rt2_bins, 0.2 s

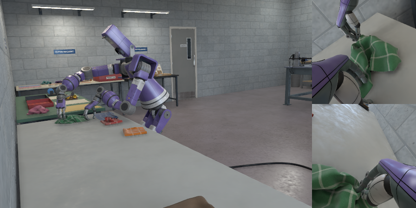R 628 -68 845, 0 0 -100, 34 94 0, 0, tips 13 50 121, 24 55 125, 3 58 125, -12 51 122. L 435 -41 815, 2 0 -100, -99 -14 -2, 38, tips 15 -20 124, 21 -73 125, 4 -73 125, -13 -74 121. Base. Camera 905 1916 1257, -47 -86 -18, -87 48 -5

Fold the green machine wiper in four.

0 128 128 128 128 128 128 255 128 128 128 128 128 128 128 128 128 128 128 128 128 128 129 127 130 128 168 128 125 128 128 130 128 128 129 128 128 131 128 128 128 128
